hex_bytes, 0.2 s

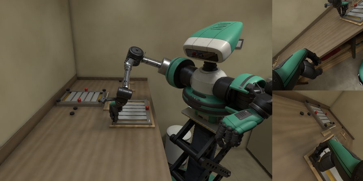R -108 525 855, 0 100 0, -45 0 89, 25, tips 16 26 124, 24 65 125, 6 66 126, -10 43 56, -22 42 51. L 317 377 473, 1 100 1, 100 -1 5, 16, tips 15 -31 125, 23 -62 126, 7 -62 126, -10 -40 66, -21 -39 59. Base. Camera 573, 1 38 93, 100 -3 0

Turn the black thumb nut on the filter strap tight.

7F57FD7F98077FF2C09FF7FC7B58017FF83E80080082E8008027E38507F77FC81C800800800800800800D63800800800800800800800800800800800800800800800800800800
